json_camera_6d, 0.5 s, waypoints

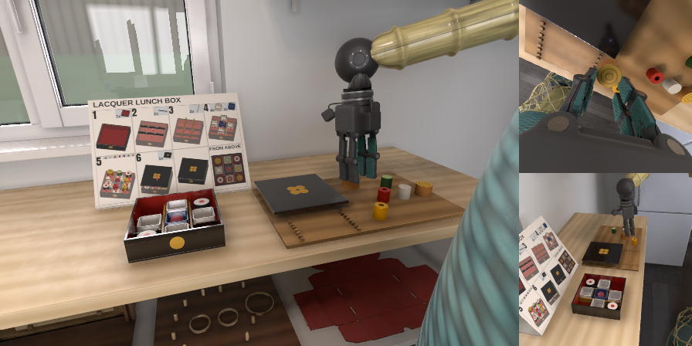R 219 -4 646, 9 96 25, 89 -20 42, 38. Base. Camera 356, -3 -93 -36
{"arm": {"position": [0.219, -0.004, 0.646], "rotation": [-0.451, -0.184, 0.873, 0.887, -0.195, 0.418], "gripper": 0.038}, "base": [0.000, 0.000, 0.000]}

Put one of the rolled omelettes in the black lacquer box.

{"arm": {"position": [0.025, -0.002, 0.646], "rotation": [-0.644, -0.140, 0.752, 0.757, -0.256, 0.601], "gripper": 0.034}, "base": [0.000, 0.000, 0.000]}
